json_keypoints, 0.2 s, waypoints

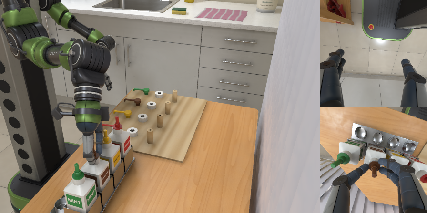R 536 -513 915, -1 -1 -100, -35 94 -1, 21, tips 0 -19 145, 12 19 146, -12 19 146. L 122 222 696, 0 0 -100, -100 0 0, 126, tips 0 75 145, 12 -74 147, -12 -74 147. Base. Camera 871 -1015 1394, -27 82 -50, 95 31 1
{"right": {"points": [536.7, -511.1, 1035.2, 542.9, -531.6, 915.4, 528.7, -493.4, 915.0], "thumb": [0.0, -19.0, 145.4], "index": [11.5, 18.9, 146.1], "middle": [-11.5, 18.9, 145.9]}, "left": {"points": [122.1, 221.5, 816.3, 48.8, 221.6, 696.5, 194.9, 221.6, 696.1], "thumb": [0.0, 75.2, 145.4], "index": [11.5, -74.1, 146.5], "middle": [-11.5, -74.1, 146.5]}, "base": [0.0, 0.0, 0.000]}

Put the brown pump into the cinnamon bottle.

{"right": {"points": [536.8, -508.7, 1046.1, 543.9, -531.9, 926.4, 527.8, -488.4, 926.0], "thumb": [0.0, -22.5, 145.4], "index": [11.5, 22.4, 146.1], "middle": [-11.5, 22.4, 145.9]}, "left": {"points": [121.8, 222.0, 816.3, 48.5, 222.0, 696.4, 194.6, 222.0, 696.2]}, "base": [0.7, 0.0, 0.000]}
